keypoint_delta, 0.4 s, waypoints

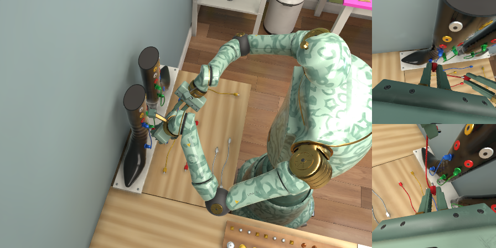R -19 1225 722, -57 77 -28, -77 -39 50, 12. L -91 1177 619, -48 81 32, 55 0 83, 14. Base. Camera 1459, 1 88 48, 100 -2 0

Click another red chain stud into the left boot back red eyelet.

R486464523497499503527523505 L479509495491499490506499513 B500500500
